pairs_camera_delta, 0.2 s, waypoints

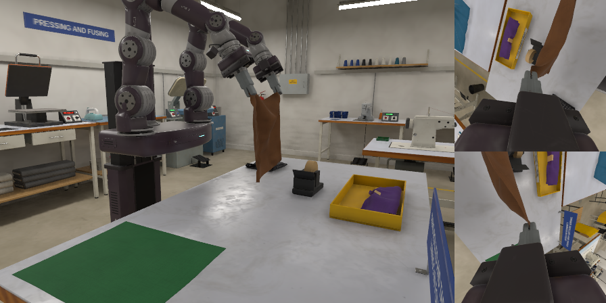R 68 -174 924, 43 90 -8, 76 -41 -50, 2. L 180 -216 1132, 31 90 -31, -84 41 35, 2. Base. Camera 1195, 0 -98 -19

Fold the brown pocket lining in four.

R: position x=+0 y=+0 z=+0 rotation rx=-0.1 ry=+0.0 rz=+0.1 grip=-2 | L: position x=+0 y=+0 z=+0 rotation rx=-0.1 ry=+0.1 rz=+0.0 grip=-1 | base forward=-12 left=-44 turn_left=-1.7
